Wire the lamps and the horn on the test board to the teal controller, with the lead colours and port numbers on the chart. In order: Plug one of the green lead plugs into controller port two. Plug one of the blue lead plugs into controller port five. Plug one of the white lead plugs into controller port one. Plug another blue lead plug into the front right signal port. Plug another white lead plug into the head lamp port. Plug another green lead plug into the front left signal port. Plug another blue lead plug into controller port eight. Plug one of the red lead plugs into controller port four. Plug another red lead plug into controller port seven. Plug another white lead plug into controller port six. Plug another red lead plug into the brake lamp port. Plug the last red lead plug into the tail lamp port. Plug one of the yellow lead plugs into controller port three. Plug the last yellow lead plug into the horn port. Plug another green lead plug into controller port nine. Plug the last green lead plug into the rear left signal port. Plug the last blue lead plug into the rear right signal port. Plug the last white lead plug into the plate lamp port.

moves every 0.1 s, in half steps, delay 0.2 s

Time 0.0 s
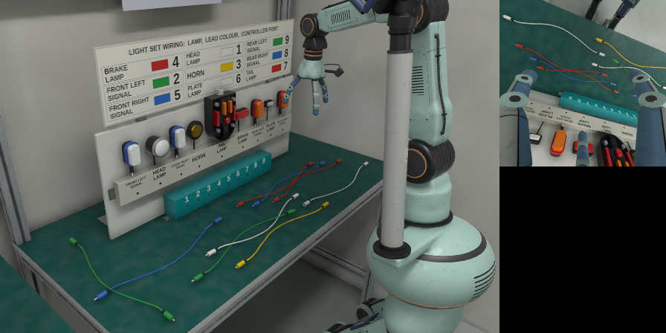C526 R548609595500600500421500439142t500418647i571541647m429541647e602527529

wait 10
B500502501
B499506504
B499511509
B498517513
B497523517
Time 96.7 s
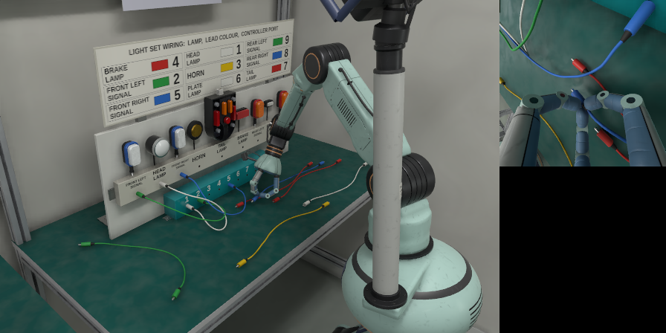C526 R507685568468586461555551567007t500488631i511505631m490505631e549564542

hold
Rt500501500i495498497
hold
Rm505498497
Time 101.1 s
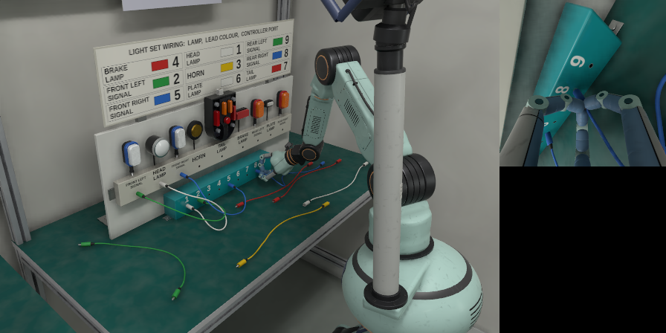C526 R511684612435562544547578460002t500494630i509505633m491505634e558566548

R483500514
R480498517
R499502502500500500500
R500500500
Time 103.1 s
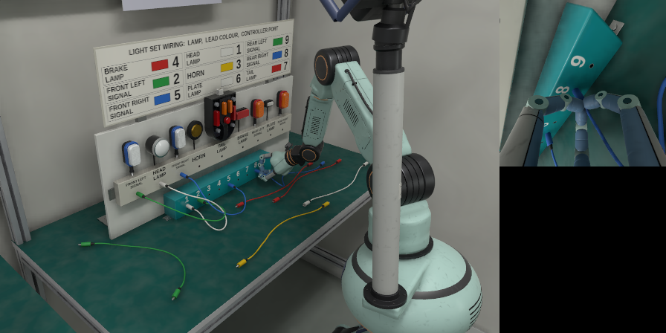C526 R511684612434561545546579460001t500494631i509504634m491503634e558566549

R513498490i507505501m492506500
R515494489m497502500
R519486487498502499500
R530476486497506497500
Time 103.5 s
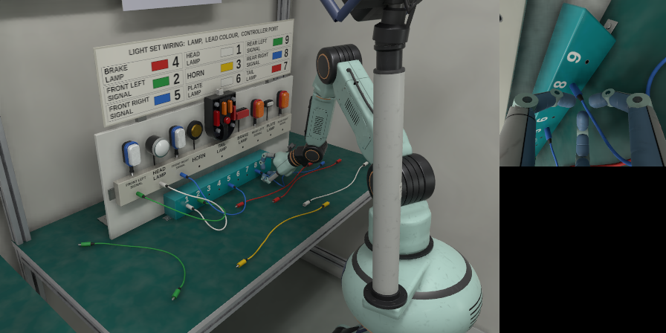C526 R514683610434561545546579460024t500480633i517510632m483510632e559565548

R549468481493512496500
R568464478488522493500
R581466481483534489500
R587468486477544486500
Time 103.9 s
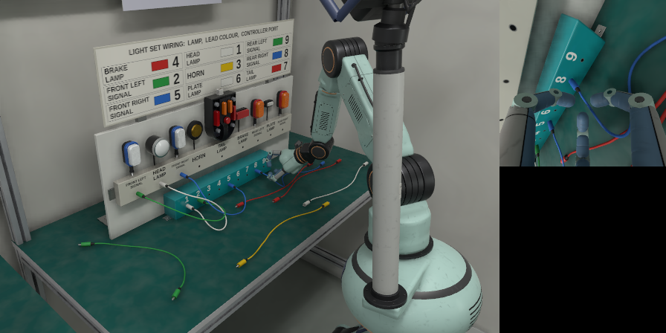C526 R521679606438563546546577456025t500479633i518511632m482510632e562559544

R581476497475550487500
R572482507475552487500
R561488517477554486500
R551492524480554486500
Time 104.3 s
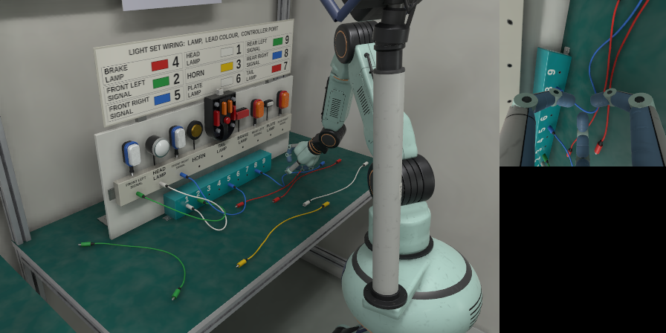C526 R540672604459575551534565432025t500479633i518511632m482510632e567547533

R541496532482554488500
R532500540485556490500
R524504549489556488500
R518506557493558489500
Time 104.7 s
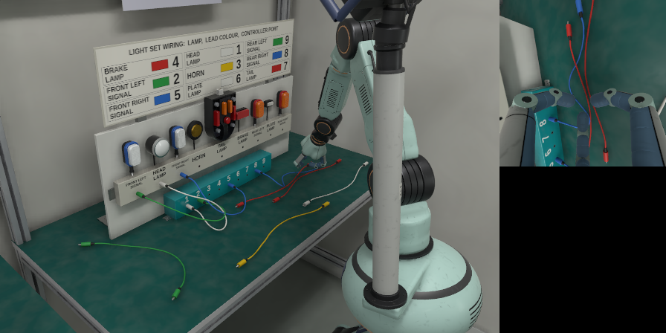C526 R552671608486586550508551414025t500479633i518511632m482510632e567544530

R510510566498558490500
R501518571499556492500
R492526579504554493500
R483532580507548495500
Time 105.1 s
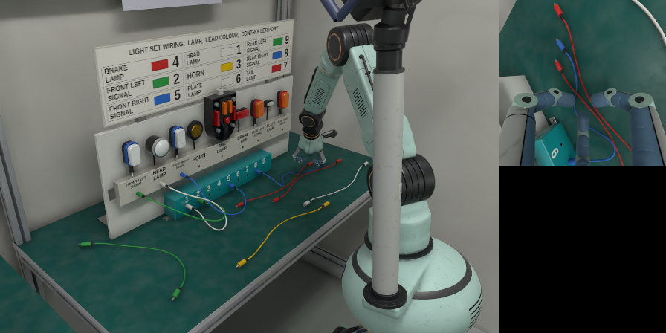C526 R557672620513589544473546416025t500479633i518511632m482510632e562551537

R481536570508534496500
R482534553507520498500
R488530534
R494522516
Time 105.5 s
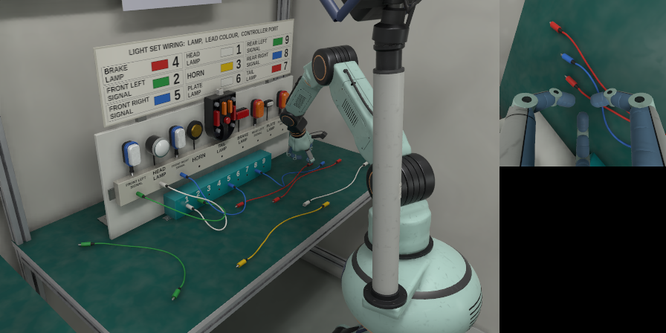C526 R555679636531587539448550431025t500479633i518511632m482510632e555568549

R498512506
hold
hold
R517504514500502500500
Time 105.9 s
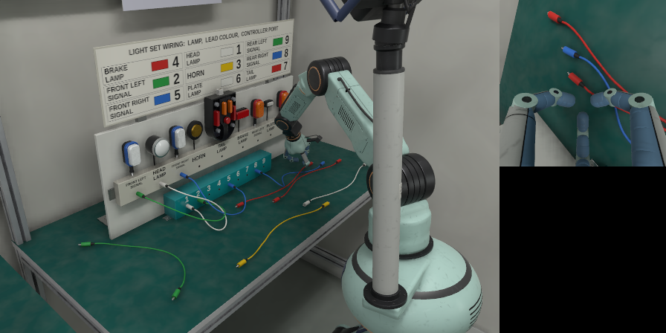C526 R554684641533586539445551434025t500479633i518511632m482510632e554575552

R537510528
R544518534502502501500
R543522533503504500500
R532524524
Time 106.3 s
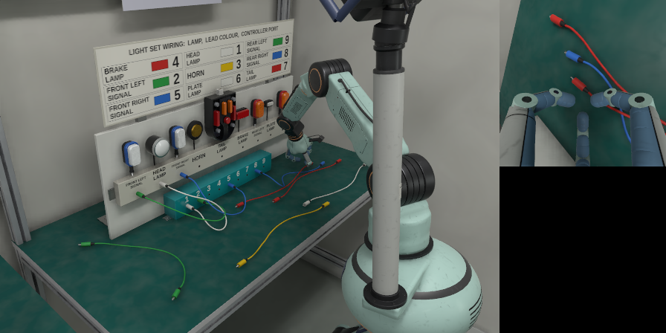C526 R557685644533586539445551434025t500479633i518511632m482510632e556577554

R520522517t500506500i496498500m504498500
R509518508
R502512501t500506500i496497500m504498500
Rt500504500i496497500m504497500
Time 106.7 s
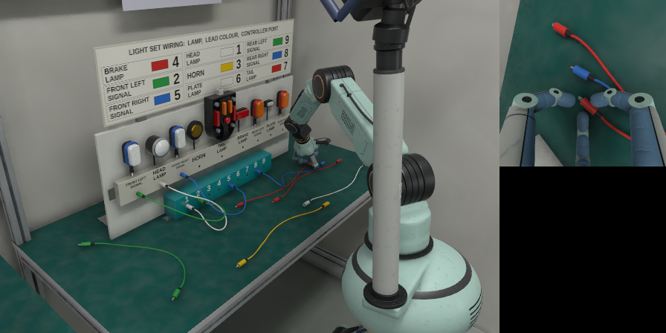C526 R565690650534586539444552436024t500480633i518510633m483510632e559583558

R500504500t500504500i496498500m504497500
Rt500504500i495498500m504498500
Rt500504500i500501500m500501500
Rt500500499i498500499m502500499
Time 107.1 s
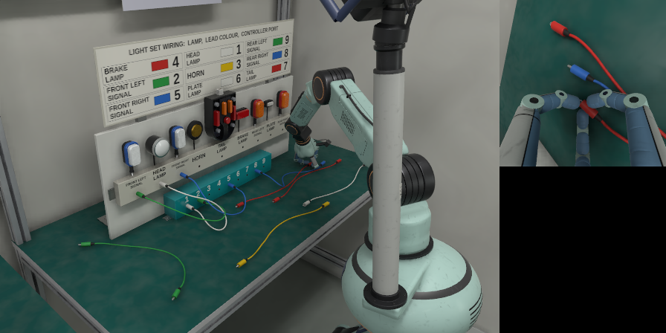C526 R565691650534585539444552436012t500487633i514507633m487507633e559584559

R502502501t500502498i495498497m505498497
R506490508t500503497i493497496m507496496
R514478517i493497496
R523476529500498500500t500504498i493497496m507496496
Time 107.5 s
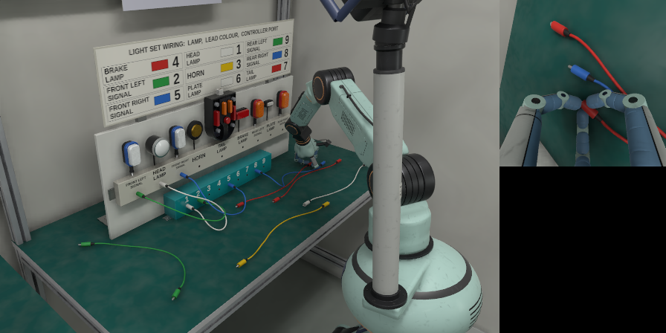C526 R565691650534585539444552436011t500489633i513507633m488507633e559584559

R529482540t500504498i492496495m508496495
R536492548500498500500
R539496553
R537504549500496500500
